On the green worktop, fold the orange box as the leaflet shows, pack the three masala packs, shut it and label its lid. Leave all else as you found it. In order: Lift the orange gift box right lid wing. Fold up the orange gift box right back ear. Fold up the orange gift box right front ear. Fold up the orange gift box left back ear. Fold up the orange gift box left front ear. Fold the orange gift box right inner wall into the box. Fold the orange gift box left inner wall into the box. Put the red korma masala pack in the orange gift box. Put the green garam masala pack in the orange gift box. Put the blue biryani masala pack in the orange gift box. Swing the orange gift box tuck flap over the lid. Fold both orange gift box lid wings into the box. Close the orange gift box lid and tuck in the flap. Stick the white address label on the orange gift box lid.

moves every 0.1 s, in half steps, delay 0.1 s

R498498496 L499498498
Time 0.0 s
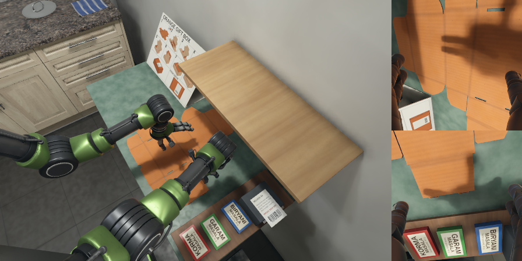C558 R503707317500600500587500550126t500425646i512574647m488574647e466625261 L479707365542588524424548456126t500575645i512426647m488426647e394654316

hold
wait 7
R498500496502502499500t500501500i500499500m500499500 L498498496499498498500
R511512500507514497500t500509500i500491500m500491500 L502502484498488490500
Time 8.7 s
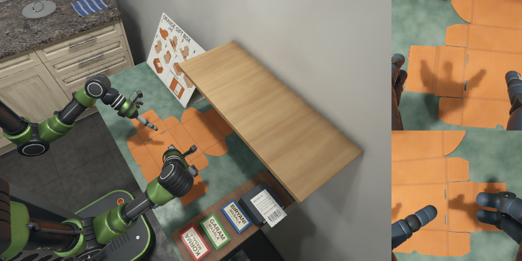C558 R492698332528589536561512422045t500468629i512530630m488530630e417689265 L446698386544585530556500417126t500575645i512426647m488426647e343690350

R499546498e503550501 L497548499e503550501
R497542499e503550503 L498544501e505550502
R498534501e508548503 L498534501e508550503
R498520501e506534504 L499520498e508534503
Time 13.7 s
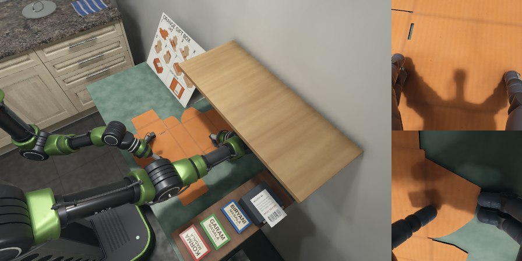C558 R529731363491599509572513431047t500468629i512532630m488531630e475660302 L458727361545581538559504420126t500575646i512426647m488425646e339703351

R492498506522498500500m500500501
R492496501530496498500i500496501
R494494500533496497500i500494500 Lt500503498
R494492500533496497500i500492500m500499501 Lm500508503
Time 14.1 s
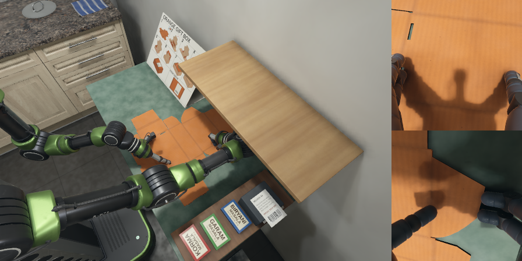C558 R528731364492598519572519433049t500468629i512536631m488532631e472667298 L459727361545581538559504420126t500575646i512426647m488425646e339703351

R494492500533496497500i500491499
R494492500534494494500i500490498
R494492500536492493500i500489497 Lm500509503
R494490500536492493500i500488496
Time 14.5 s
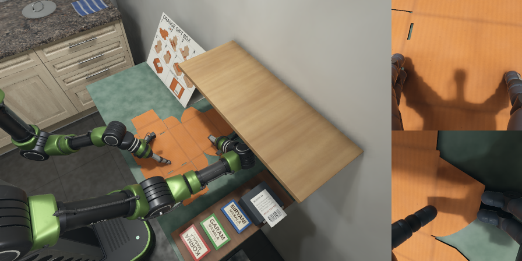C558 R528729364495593538574529439049t500468629i512536633m488531631e468674292 L459727361545581538560504420126t500575645i512426647m488425646e339703351

R492492501536492493500i500487496 Lt500503499
R492492501536490492500i500486496 L494532500500502504500m500510503
R492494501534494492500m500500499
R494494507524508494500i500486496
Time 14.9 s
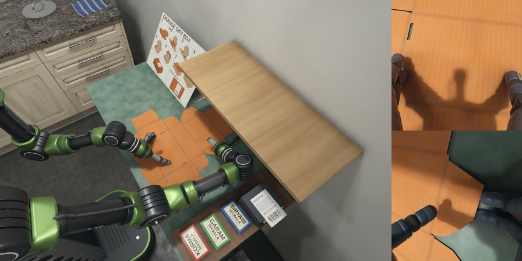C558 R528727363497583556578537449048t500468629i512535631m488531632e465678287 L459727361545581538560504420126t500575645i512426647m488424646e339703351

R494498511512524497500i500486496 Lm500511504
R494498516504536498500
R494498516502540499500i500488497
R494500516503542501500
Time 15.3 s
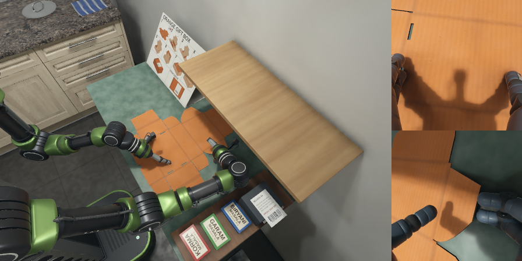C558 R528726364506577564573540444046t500468629i512531630m488531631e459684283 L459727361545581538560504420126t500575645i512426647m488425646e339703351

R494500516503542501500 Lm500512504
R494500516501542502500i500489498
R495500515500542500500 Lm500512505
R496500517500542500500
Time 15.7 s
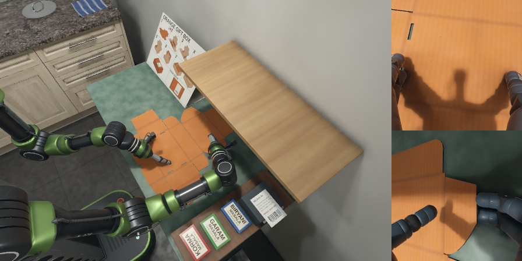C558 R529726366523577560556540428045t500468629i512529630m488531631e449691281 L458727361545581538560504420126t500576645i512426647m488425646e339703351

R496500517503542501500i500491499 Lm500513505
R502494514508534503500i500492499
R510488513510524504500
R518484512513518505500i500492499
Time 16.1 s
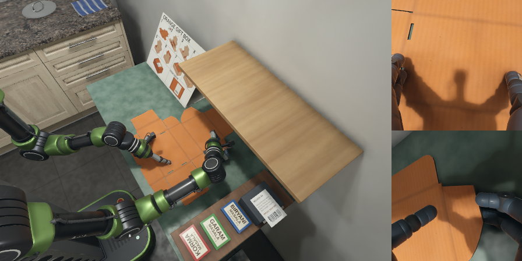C558 R530726367536576554537541417045t500468629i512529630m488531631e441694280 L458727361545581538560504420126t500576645i512426647m488425646e339703351

R520482511513514505500i500493499 Lt500501500
R514486507510510504500i500495499 Lm500513504
Ri500498499 L496532500m500513504
Ri500499500
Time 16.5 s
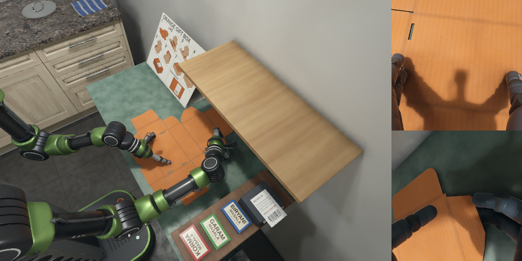C558 R533723368539574555527548417043t500468629i512526630m488531631e441694280 L458727361545581539560505420126t500576645i512426647m488425647e339703351

Ri500501500 Lm500513504
R501500502
Ri500501500 Lm500514505
Ri500502500 Lt500500499
